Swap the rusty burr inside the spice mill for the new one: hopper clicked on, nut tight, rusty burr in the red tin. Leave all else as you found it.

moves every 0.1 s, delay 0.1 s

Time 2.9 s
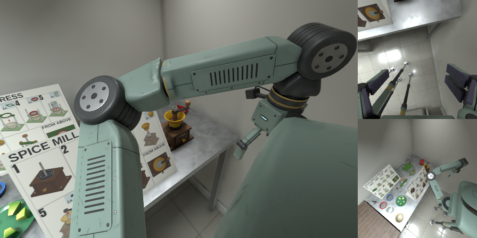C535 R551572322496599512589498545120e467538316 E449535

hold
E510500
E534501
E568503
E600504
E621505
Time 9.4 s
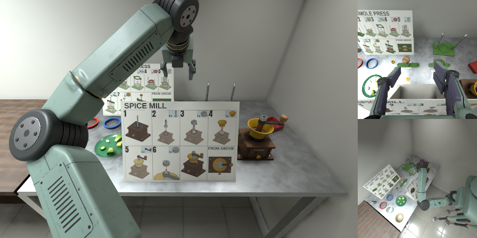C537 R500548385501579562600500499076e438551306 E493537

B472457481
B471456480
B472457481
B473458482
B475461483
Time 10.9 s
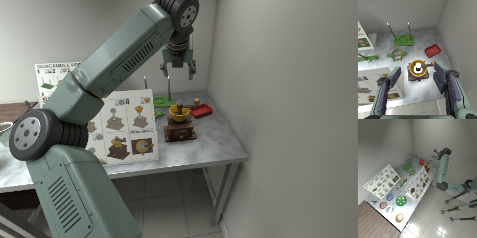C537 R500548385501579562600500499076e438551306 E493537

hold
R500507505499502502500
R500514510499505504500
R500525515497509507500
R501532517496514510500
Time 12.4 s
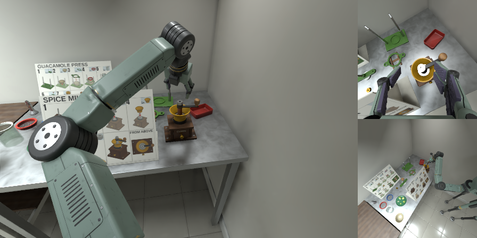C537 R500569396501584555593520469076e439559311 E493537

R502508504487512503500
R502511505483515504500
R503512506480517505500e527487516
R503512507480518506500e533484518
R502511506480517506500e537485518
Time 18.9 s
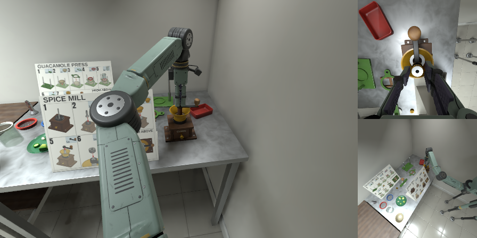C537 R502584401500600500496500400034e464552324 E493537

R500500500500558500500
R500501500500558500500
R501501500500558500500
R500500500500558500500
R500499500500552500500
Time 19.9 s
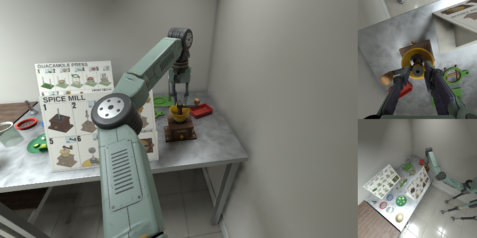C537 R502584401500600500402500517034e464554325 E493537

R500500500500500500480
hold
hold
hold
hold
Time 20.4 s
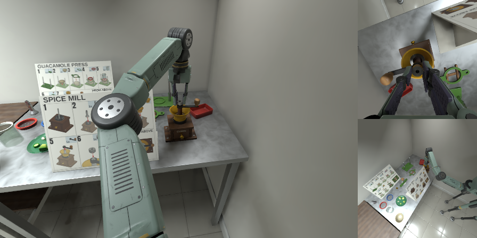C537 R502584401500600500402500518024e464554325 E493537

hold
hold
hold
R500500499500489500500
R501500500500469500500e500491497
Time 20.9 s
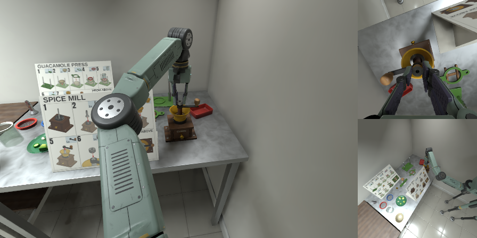C537 R502584401500600500401500516024e464554325 E493537

R501500500500453500500
R501500500500445500500
R501500500500442500500
R501500500500442500500
R501500500500442500500
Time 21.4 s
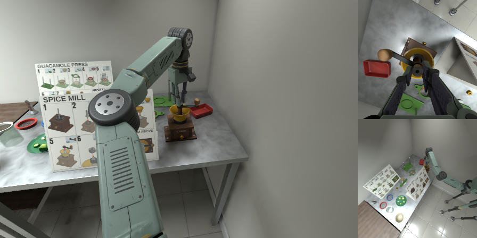C537 R502584401500600500425500434024e464551324 E493537

R501500500500442500500
R501500500500441500500
R501500500500442500500
R501500500500442500500
R501500500500443500500
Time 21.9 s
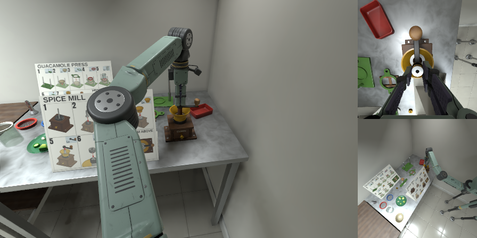C537 R502584401500600500519500402024e464549323 E493537

R500500500500442500500
R500500500500441500500
R500500500500442500500
R501500500500442500500
R501500500500441500500
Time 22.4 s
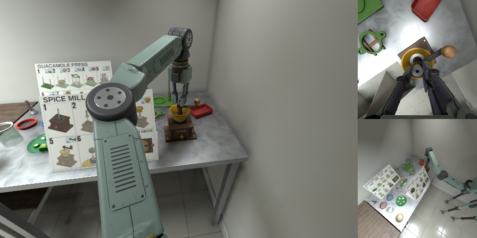C537 R502584401500600500594500466024e464546322 E493537

R500500500500441500500
R500500500500442500500
R500500500500441500500
R500500500500441500500
R500500500500442500500
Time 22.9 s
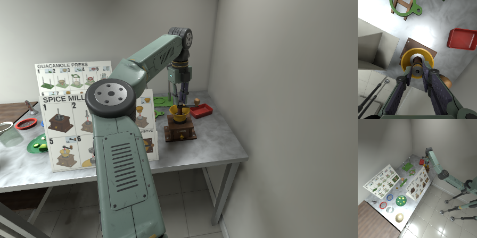C537 R502584401500600500576500565024e465543321 E493537

R500500500500441500500
R500500500500442500500
R500500500500442500500
R500500500500441500500
R500500500500446500500
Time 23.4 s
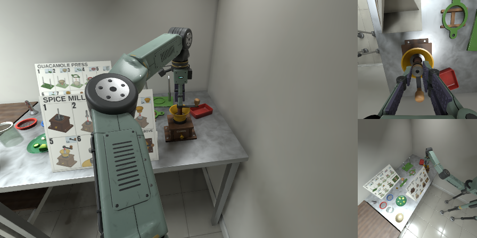C537 R502584401500600500483500599024e466540320 E493537

R500500500500455500500
R500500500500470500500
R500500500500486500500
hold
hold
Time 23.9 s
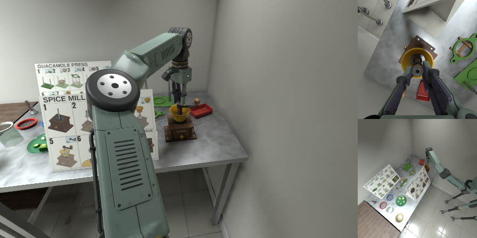C537 R502584401500600500433500574024e467538319 E493537

R500500499500500500510
hold
hold
hold
R500500501500503500500
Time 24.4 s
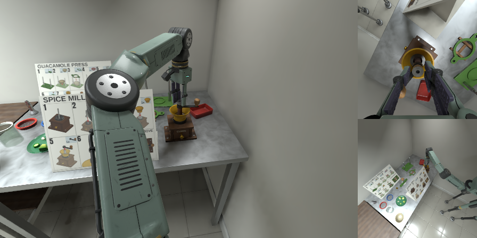C537 R502584401500600500433500574034e467538319 E493537

R500500500500518500500
R500500500500536500500
R500500500500549500500
R500500500500555500500
R500500500500558500500
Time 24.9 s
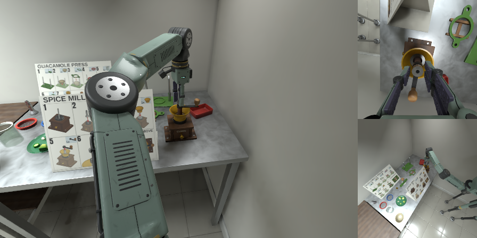C537 R502584401500600500481500598034e466539319 E493537

R499500500500557500500
R500500500500557500500
R500500500501558500500
R500501500501559500500
R499500500500558500500
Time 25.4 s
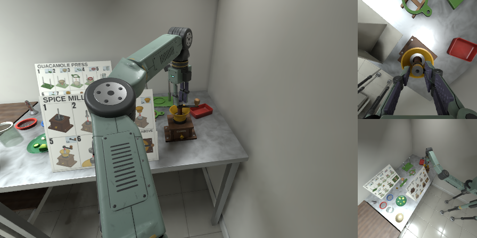C537 R502584401500600500575500567034e465543321 E493537

R500500500500559500500
R500500501500558500500
R500500500500558500500
R500500500500558500500
R500500500501559500500
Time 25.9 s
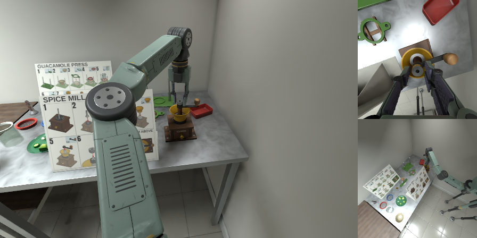C537 R502584401500600500595499469034e464546322 E493537

R500501501500559500500
R500500500500557500500
R501500500500558500500
R500500500501557500500
R500500500500558500500
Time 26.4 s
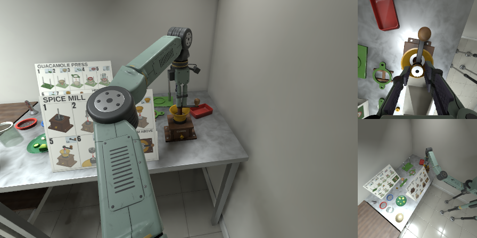C537 R502584401500600500521500402034e464549323 E493537

R500500500500559500500
R501500500500558500500
R501500500500557500500
R501500500500558500500
R500500500500558500500
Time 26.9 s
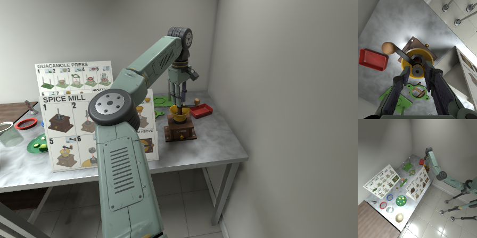C537 R502584401500600500426500433034e464551324 E493537

R500500500500556500500
R500500500500547500500
R500501500500535500500
R500500500501520500500
hold
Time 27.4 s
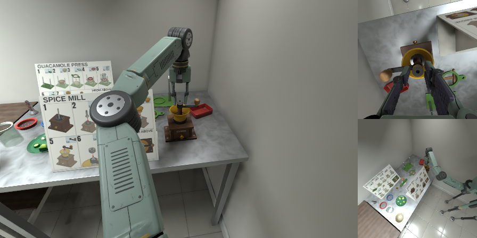C537 R502584401500600500400500509034e464552324 E493537

R500499500500501500500
R500500500500500500480
hold
hold
hold
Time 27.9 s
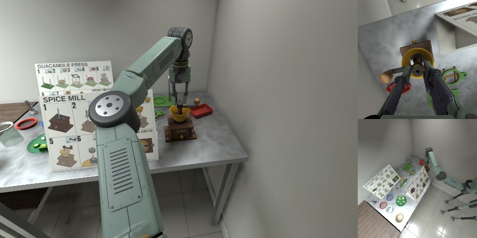C537 R502584401500600500401500511025e464552324 E493537

hold
hold
hold
hold
R500500500500497500500
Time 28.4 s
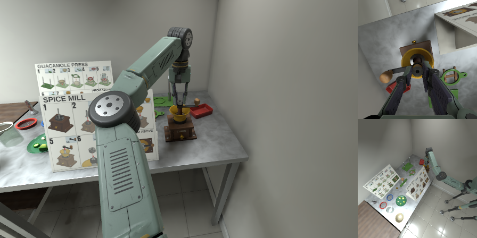C537 R502584401500600500401500511024e464552324 E493537

R500500500500479500500
R500500500499460500500
R500500500499447500500
R500500500500444500500
R500500500500443500500
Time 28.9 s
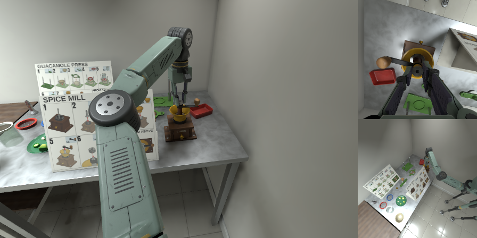C537 R502584401500600500411500455024e464551324 E493537

R500500500500442500500
R500500500500442500500
R500500500500441500500
R500500500500442500500
R500500500500442500500
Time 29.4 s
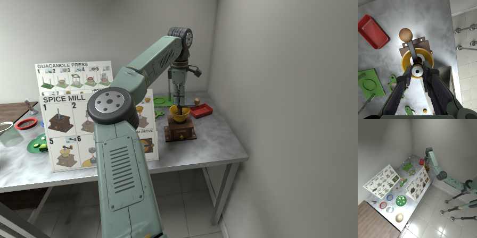C537 R502584401500600500494500400024e464549323 E493537

R500500500500441500500
R500500500500441500500
R500500500500441500500
R500500500500441500500
R500500500500442500500
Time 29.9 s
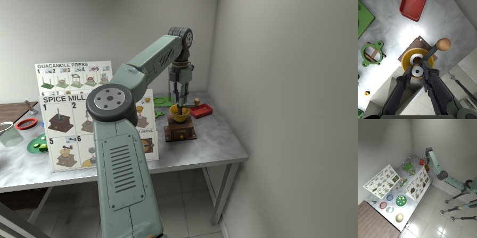C537 R502584401500600500584500445024e464547322 E493537

R500500500500443499500
R500500500500443499500
R500500500500441500500
R500500500500441500500
R500500500500441500500
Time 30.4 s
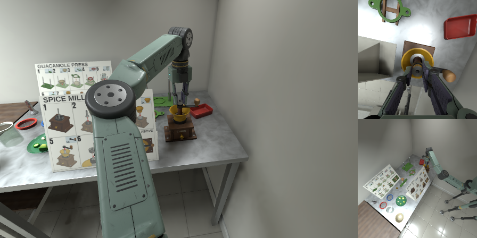C537 R502584401500600500590500544024e465544321 E493537

R500500500500441500500
R500500500500441500500
R500500500500441500500
R500500500500443500500
R500500500500442500500
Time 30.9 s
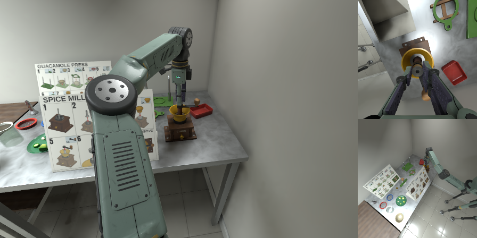C537 R502584401500600500507500600024e466541320 E493537

R500500500500444500500e501497499
R500500500500450500500
R500500500500461500500
R500500500500478500500
hold
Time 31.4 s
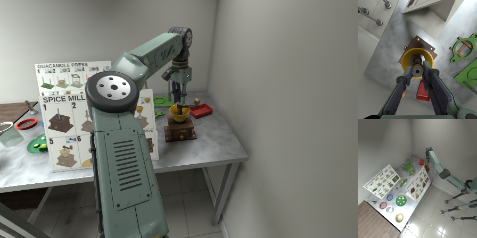C537 R502584401500600500430500571024e466539319 E493537

hold
hold
R500500500500500500510
hold
hold
hold
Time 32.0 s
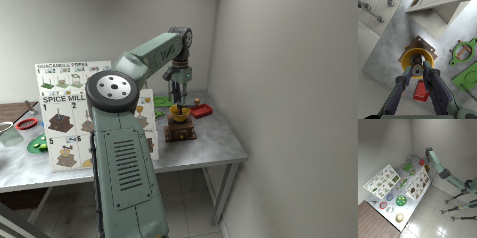C537 R502584401500600500428500569030e467539319 E493537

R500500500500511500500
R500500500500531500500
R500500500500548500500
R500500500500556500500
R500500499500558500500
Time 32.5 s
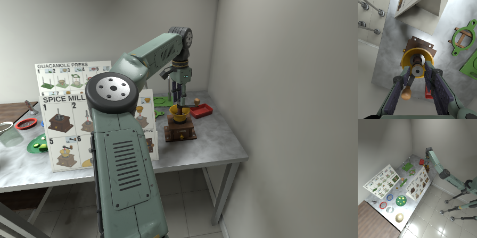C537 R502584401500600500459500591034e466540320 E493537

R500500500500558500500
R500500500500558500500
R499500500500559500500
R500500500500558500500
R500500500500557500500
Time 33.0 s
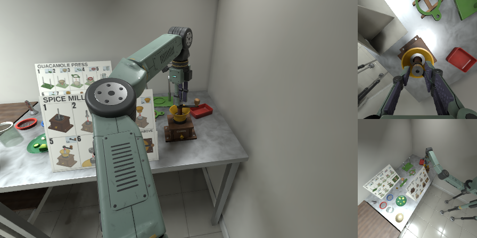C537 R502584401500600500558500581034e465543321 E493537

R500501500500558500500
R499500500500559500500
R500500500500559500500
R500500501501559500500
R500500501500559500500
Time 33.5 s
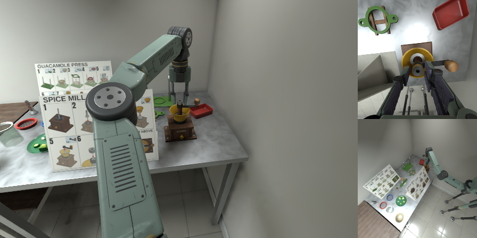C537 R502584401500600500600500492034e464546322 E493537

R500500500500558500500
R501500500500558500500
R500500500500559500500
R500500500500558500500
R501500500500559500500
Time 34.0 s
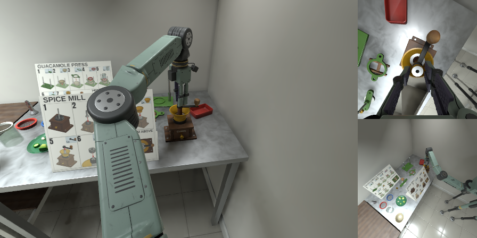C537 R502584401500600500543500410034e464549323 E493537

R500501500500558500500
R500500500500559500500
R500500500500558500500
R501500500500557500500
R501500500500557500500
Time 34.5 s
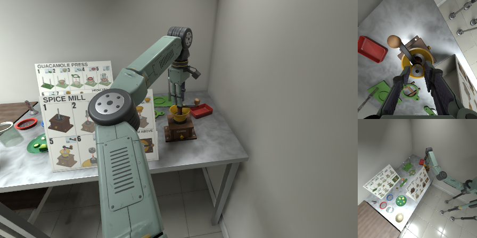C537 R502584401500600500443500418034e464551324 E493537

R500500500500558500500
R500500500500553500500
R500500500500544500500
R500500500500530500500
R500500500500514500500
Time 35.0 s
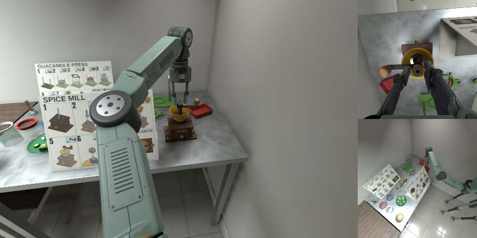C537 R502584401500600500400500499034e464552324 E493537

hold
hold
R500500500500500500480
hold
hold
hold
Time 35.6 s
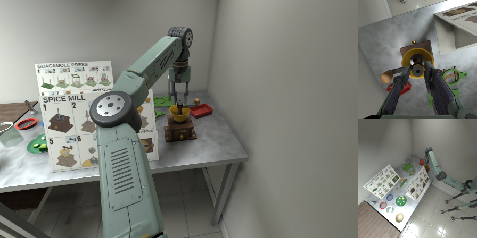C537 R502584401500600500401500512031e464552324 E493537

hold
hold
hold
hold
R500500500500489500500
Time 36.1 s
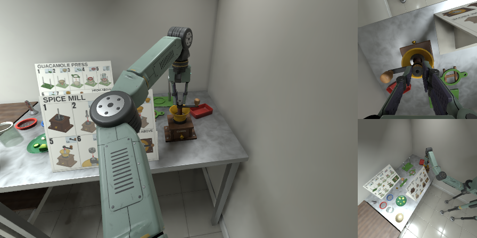C537 R502584401500600500401500512024e464552324 E493537

R500500500500469500500
R500500500500453500500
R500500500500446500500
R500500500500442500500
R500500500500441500500
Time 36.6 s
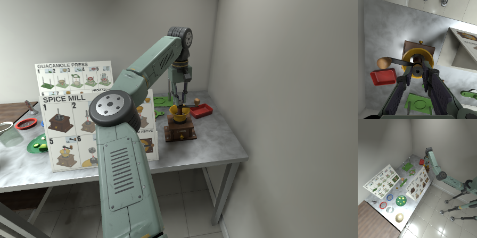C537 R502584401500600500410500456024e464551324 E493537

R500500500500441500500
R500500500500442500500
R500500500500443500500
R500500500500442500500
R500500500500442500500
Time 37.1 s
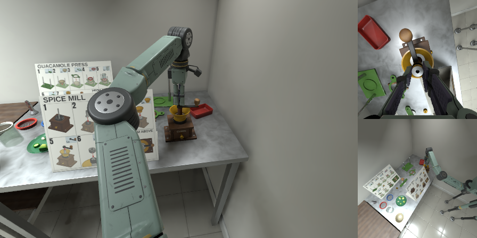C537 R502584401500600500494500400024e464549323 E493537

R500500500500442500500
R500500500500441500500
R500500500500441500500
R500500500500442500500
R500500500500442500500
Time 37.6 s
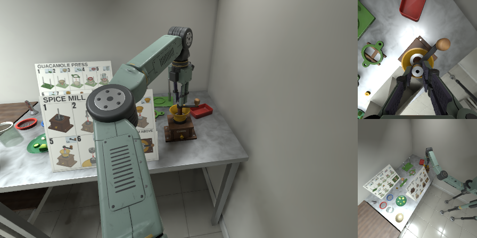C537 R502584401500600500583500444024e464547322 E493537

R500500500500442499500
R500500500500442499500
R500500500500443500500
R500500500500442500500
R500500500500441500500
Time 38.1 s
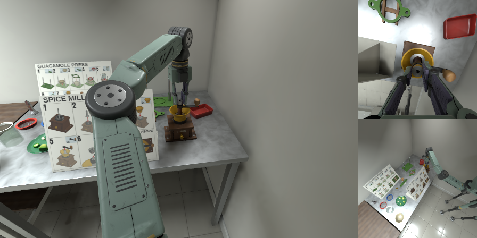C537 R502584401500600500590500543024e465544321 E493537

R500500500500441500500
R500500500500441500500
R500500500500442500500
R500500500500443500500
R500500500500442500500
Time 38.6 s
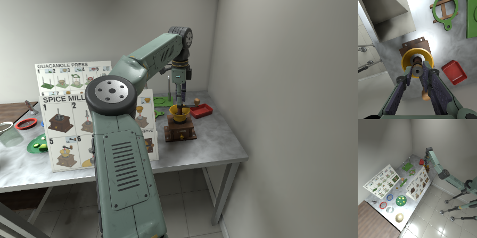C537 R502584401500600500507500600024e466541320 E493537

R500500500500447500500
R500500500500455500500
R500500500500470500500
R500500500500486500500
R500500500500496500500
